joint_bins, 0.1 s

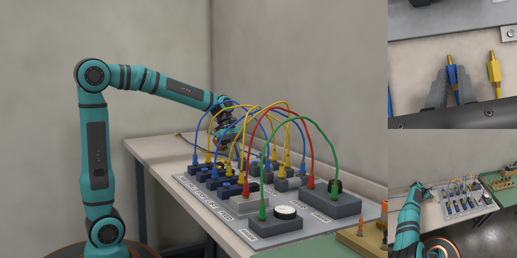R joints -24 -5 116 -31 69 -84, 592 119 17, 24 -42 -88, -87 -49 0, 15. Camera 444 -1340 453, -2 98 -21, 100 1 -2

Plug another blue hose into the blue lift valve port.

129 126 125 130 131 127 0
